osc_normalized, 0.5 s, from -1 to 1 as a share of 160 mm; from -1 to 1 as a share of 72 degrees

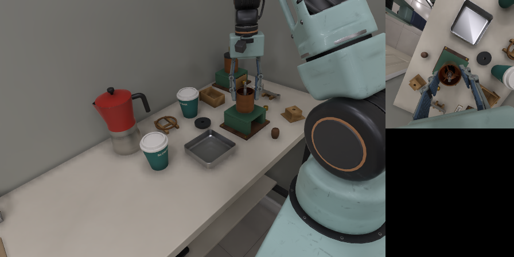R 365 -326 126, -5 10 -99, 85 53 1, 58. Base. Camera 29 334 543, 53 -61 -59, -80 -60 -10

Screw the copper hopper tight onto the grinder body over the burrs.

[-0.012, -0.004, -0.003, 0.004, 0.007, -0.796, 0.30, 0.000, 0.000, 0.000]
